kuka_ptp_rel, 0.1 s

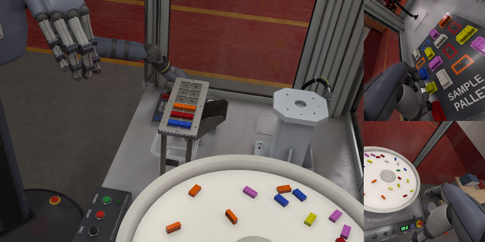R joints 118 10 -80 65 -102 94 -126, 610 -11 1380, 0 0 -100, 100 0 0, 96, tips 15 -12 123, 21 106 124, 4 106 125, -13 107 122, -28 104 102. L joints -30 16 55 85 32 -41 -19, 153 675 743, -14 18 -97, -77 -64 0, 2, tips 18 -33 106, 19 -57 106, 7 -44 69, -10 -40 61, -22 -40 54. Torso joints 782. Base. Camera 1146 -296 1721, -55 56 -62, 68 73 6

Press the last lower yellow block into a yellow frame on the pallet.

R: PTP_REL {A1 0.04, A2 -0.04, A3 0.00, A4 0.08, A5 0.00, A6 0.05, A7 0.11}
L: PTP_REL {A1 -1.86, A2 1.57, A3 0.11, A4 2.23, A5 2.61, A6 -2.63, A7 -0.57}
L: GRIP(11.3)
L: SET_index({index_x 0.7, index_y -1.5, index_z 0.0})
